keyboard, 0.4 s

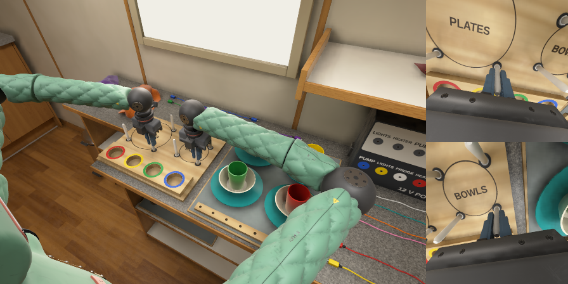R -82 701 658, 0 100 1, 87 0 -49, 11. L -275 701 741, 0 100 0, 87 0 -49, 11. Base. Camera 765, -2 69 72, 100 3 0

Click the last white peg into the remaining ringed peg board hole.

R> a1 f16 s1 x11 L> f16 s1 x11
